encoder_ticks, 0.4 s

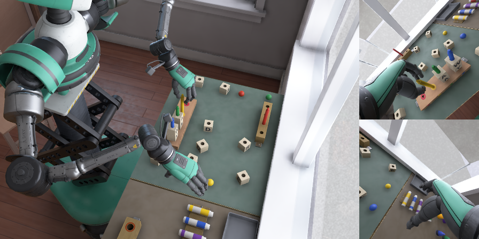R joints 61 61 -50 109 51 -72 41, 562 -267 175, 0 -1 -100, 100 0 0, 96, tips 15 -12 123, 21 106 124, 4 106 125, -13 107 122, -28 104 102. L joints 99 55 -106 132 43 -66 77, 436 102 125, -1 0 -100, -98 21 1, 22, tips 15 -28 125, 24 -65 126, 6 -65 126, -10 -41 66, -21 -39 59. Torso joints 225. Base. Camera 708 -805 1157, -19 60 -78, 95 31 1
2741,2745,1474,3283,2628,1225,2516,96,15,-12,123,21,106,124,4,106,125,-13,107,122,-28,104,102,3171,2678,840,3549,2537,1301,2925,22,15,-28,125,24,-65,126,6,-65,126,-10,-41,66,-21,-39,59,225,0,0,2048

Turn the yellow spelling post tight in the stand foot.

2743,2745,1475,3285,2630,1224,2516,96,15,-12,123,21,106,124,4,106,125,-13,107,122,-28,104,102,3111,2475,914,3459,2602,884,3441,9,15,-34,125,24,-57,125,6,-57,126,-10,-41,65,-22,-39,59,224,0,0,2048
